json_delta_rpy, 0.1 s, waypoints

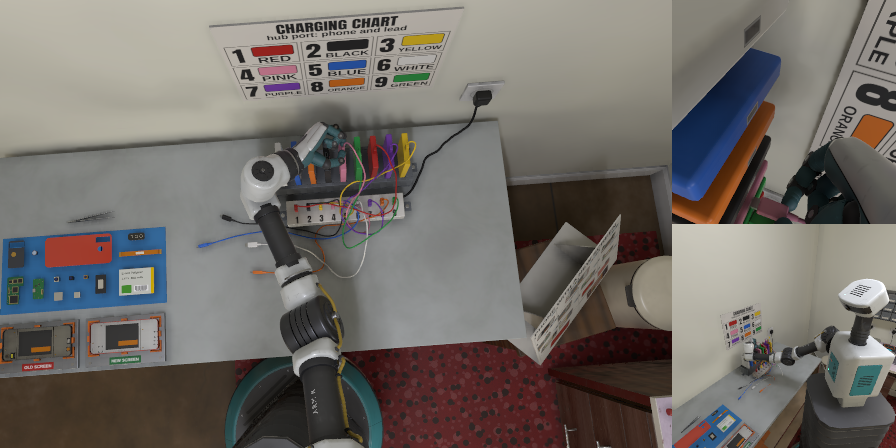R 446 -637 1011, -67 -60 -43, 67 -74 -1, 0, tips 18 37 106, 18 58 107, 6 45 63, -10 43 56, -22 42 51. Base. Camera 206 -383 2091, 13 -11 -99, -69 -72 -1

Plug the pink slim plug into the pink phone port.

{"arm": {"position": {"x": -0.2, "y": -0.4, "z": 1.1}, "rotation": {"roll": -0.4, "pitch": -0.4, "yaw": 0.3}, "thumb": {"thumb_x": 2.6, "thumb_y": 14.1, "thumb_z": -8.9}, "index": {"index_x": 3.0, "index_y": -13.2, "index_z": -7.6}, "middle": {"middle_x": 0.0, "middle_y": -0.2, "middle_z": 0.1}, "ring": {"ring_x": -0.1, "ring_y": 0.2, "ring_z": -0.2}, "little": {"little_x": 0.4, "little_y": 0.0, "little_z": 0.0}}, "base": {"forward": 0.1, "left": -0.1, "turn_left": 0.0}}
